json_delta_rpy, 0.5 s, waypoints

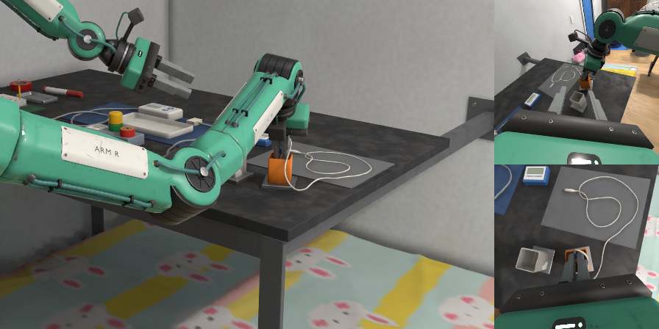R 867 -226 71, 44 25 -86, 48 -88 -1, 5. L 744 -77 206, 65 -64 -41, -76 -51 -40, 40. Camera -430 -1157 570, 75 59 -31, 62 -78 2

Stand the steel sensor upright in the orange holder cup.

{"right": {"position": {"x": -0.1, "y": 0.2, "z": -18.3}, "rotation": {"roll": 0.1, "pitch": -0.2, "yaw": 0.0}, "grip": 0.00}, "left": {"position": {"x": 0.1, "y": -0.3, "z": 0.0}}}
